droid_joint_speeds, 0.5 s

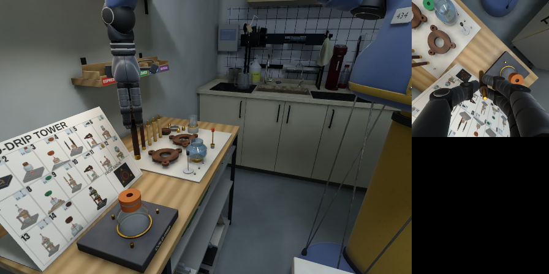R joints 103 18 -118 71 -72 19 47, 940 -122 277, -1 0 -100, -10 99 0, 5, tips 0 -12 176, 15 13 178, -15 17 178. Torso joints 836. Base. Camera 873 518 492, -21 -89 -40, -97 23 1

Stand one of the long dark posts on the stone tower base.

[-0.02, -0.32, 0.05, -0.19, -0.02, 0.08, 0.14, 1.00, 0.000, 0.000, 0.000, 0.000, 0.000, 0.000, 0.000, -0.003, -0.001, -0.002, 0.000, 0.000, 0.000]
